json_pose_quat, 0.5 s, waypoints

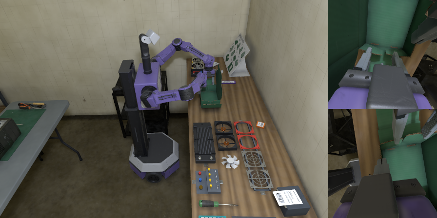R 457 88 871, 1 55 -83, 100 -1 0, 2. L 539 151 880, 2 -18 -98, -100 2 -2, 60. Base. Camera 300 -1548 1964, -8 78 -62, 100 4 -8
{"right": {"position": [0.457, 0.088, 0.871], "rotation": [0.203, -0.682, -0.673, -0.205], "gripper": 0.002}, "left": {"position": [0.539, 0.151, 0.880], "rotation": [0.055, 0.697, -0.711, 0.069], "gripper": 0.060}, "base": [0.000, 0.000, 0.000]}

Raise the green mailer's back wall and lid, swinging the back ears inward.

{"right": {"position": [0.459, 0.089, 0.864], "rotation": [0.198, -0.684, -0.672, -0.203], "gripper": 0.000}, "left": {"position": [0.535, 0.147, 0.874], "rotation": [0.064, 0.698, -0.711, 0.060], "gripper": 0.058}}
